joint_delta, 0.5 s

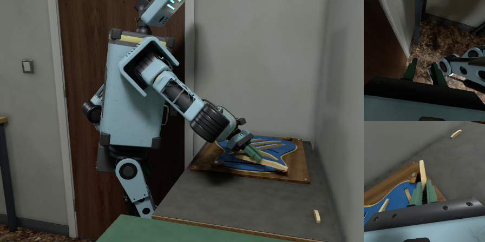R joints 51 58 -79 126 2 -105 -60, 397 -377 924, 56 -61 -56, -78 -62 -10, 12. L joints -38 -8 25 94 74 -44 76, 73 281 628, 56 -32 -76, -50 -87 -1, 36. Torso joints 512. Base. Camera -171 -1460 1360, 23 94 -24, 97 -24 0

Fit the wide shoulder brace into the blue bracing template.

R490498445563406599441488 B500500500
